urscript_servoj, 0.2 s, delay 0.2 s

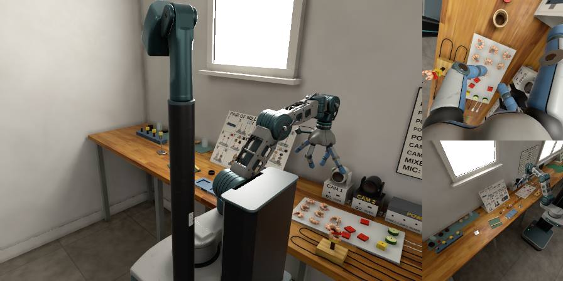R joints 96 10 30 56 0 93 5, -83 -596 1098, 0 0 -100, -36 -93 0, 39, tips 0 -29 158, 124 0 138, 0 29 158, -124 0 139. Torso joints 589. Base. Camera -439 503 1558, 63 -71 -33, -74 -67 2
servoj([1.6725, 0.1815, 0.5312, 0.9839, 0.0049, 1.6246, 0.0816])
rq_move(194)
set_thumb([0.000, -0.029, 0.158])
set_index([0.124, 0.000, 0.138])
set_middle([0.000, 0.029, 0.158])
set_ring([-0.124, 0.000, 0.139])
set_torso([0.589])
set_base([0.000, 0.000, 0.0000])

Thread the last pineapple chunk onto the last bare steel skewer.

set_index([0.123, 0.000, 0.138])
set_middle([0.000, 0.030, 0.158])
set_ring([-0.124, 0.000, 0.138])
set_base([-0.074, 0.000, 0.0037])
